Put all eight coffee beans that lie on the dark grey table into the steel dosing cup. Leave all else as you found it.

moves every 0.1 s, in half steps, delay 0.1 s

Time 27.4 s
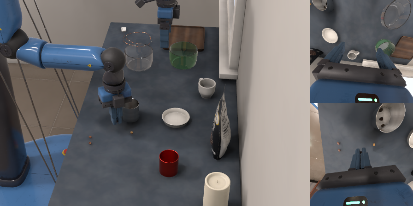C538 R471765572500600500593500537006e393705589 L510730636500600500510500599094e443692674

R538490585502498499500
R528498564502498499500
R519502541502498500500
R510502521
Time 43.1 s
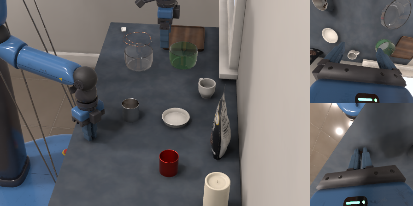C538 R448781566500600500569500572012e376703596 L510730636500600500510500599094e443692674

hold
R500502500500500500497
R500498500
R503486503
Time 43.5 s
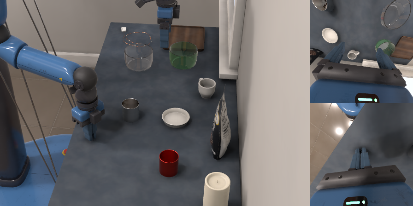C538 R448781566500600500569500572006e376703596 L510729636500600500510500599094e443692674

R510470509
R529456525
R550450540500500500504
R562452551
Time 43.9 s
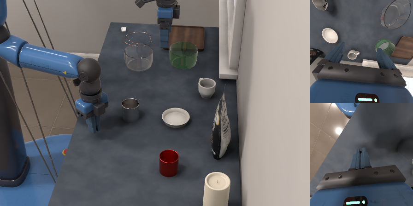C538 R453773570500600500569500572006e376703595 L510729636500600500510500599094e443692674

R567456555
R571464556
R571472558
R567480555
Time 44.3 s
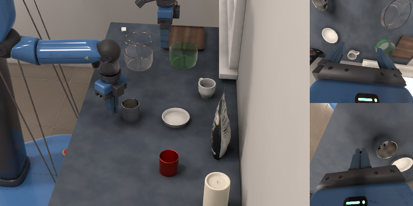C538 R468765582500600499569501572006e386705590 L510730636500600500510500599094e443692674

R560488549
R543496537
R526500522
R512502511
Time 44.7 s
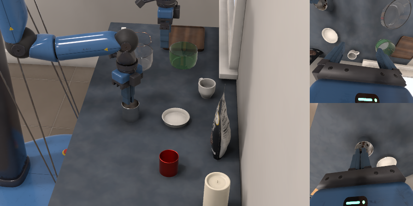C538 R479763592499600500569501572006e398704590 L510730636500600500510500599094e442692674

hold
hold
hold
hold
R500516500500500500490
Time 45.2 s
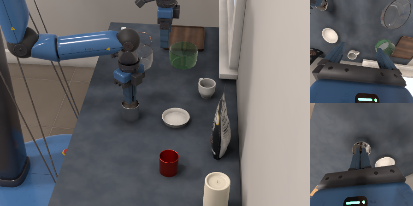C538 R480763592500600500569500572006e400704590 L510730636500600500510500599094e443692674

R500532500500500500510
R500536500500500500509
R500532500
R500518500
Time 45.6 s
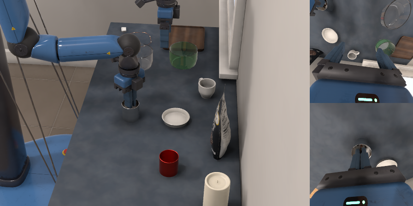C538 R480769592500600500569500572006e400704590 L510730636500600500510500599094e443692674

hold
hold
hold
hold
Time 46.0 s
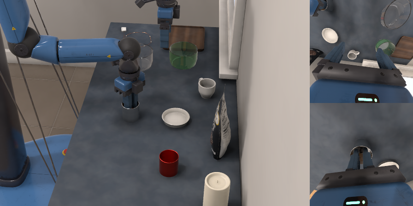C538 R480771592500600500569500572015e401704590 L510730636500600500510500599094e443692674

hold
R498478500
R500452498
R511424490
R518404484500500500540
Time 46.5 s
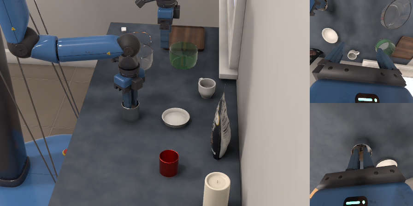C538 R480766592500600500569500572015e400704590 L510730636500600500510500599094e443692674

R523400479500500500540
R523408479500500500540
R518432484500500500540
R513456489500500500540
